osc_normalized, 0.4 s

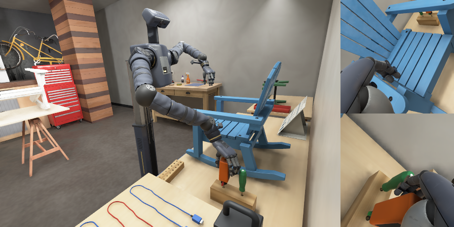R 550 -374 177, -6 -12 -99, 94 -33 -2, 62, tips 15 7 125, 20 84 126, 3 84 126, -13 84 122, -28 86 110. L 351 275 474, 0 0 -100, -67 74 0, 73, tips 15 -3 125, 23 -90 126, 6 -91 125, -10 -40 66, -22 -40 59. Base. Camera 593 -1061 664, -38 87 -30, 92 38 -7

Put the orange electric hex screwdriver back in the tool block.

[0.001, 0.000, 0.087, 0.000, 0.000, 0.000, -0.32, 0.000, 0.011, 0.002, 0.000, 0.000, 0.000, 0.000, 0.000, 0.000, 0.000, 0.000, 0.000, 0.002, 0.006, -0.001, 0.000, 0.000, 0.000, 0.000, 0.000, 0.000, -0.52, 0.000, 0.000, 0.000, 0.000, 0.000, 0.000, 0.000, 0.000, 0.000, 0.000, 0.000, 0.000, 0.000, 0.000, 0.000, 0.000, 0.000, 0.000]
